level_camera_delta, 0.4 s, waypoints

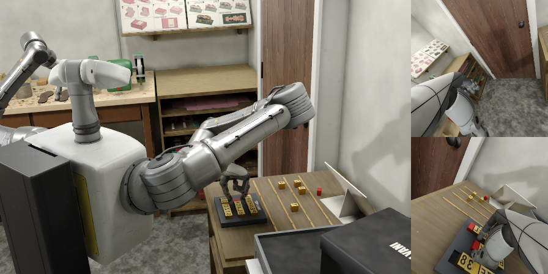R 64 765 1284, -1 100 0, 99 1 12, 14, tips 15 30 133, 16 72 135, 7 48 68, -11 46 60. L -527 486 1618, 0 100 0, -64 0 -77, 104, tips 9 10 133, 25 -112 135, 6 -113 135, -11 -113 131. Camera 823, -2 39 92, 100 5 0

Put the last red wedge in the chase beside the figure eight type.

R560479514487473496499t500500500i500499500m500499505r500499507 L500500500
